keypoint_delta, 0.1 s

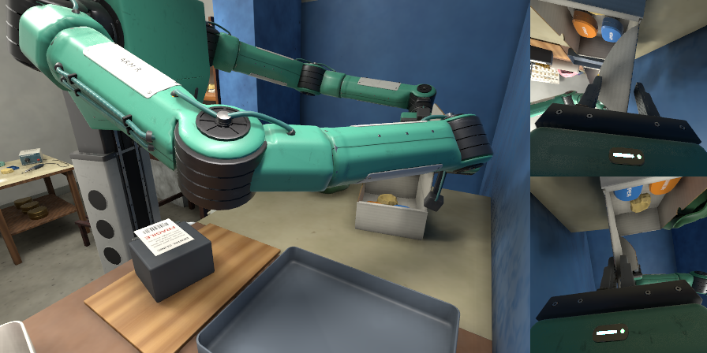R 363 229 605, 32 49 81, -93 0 36, 7. L 416 229 760, -32 51 -80, 93 -1 -38, 55. Base. Camera 396, -1 37 93, 100 3 0

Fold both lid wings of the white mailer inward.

R500500501494500503507500498 L501500484497499502505499498 B500500500
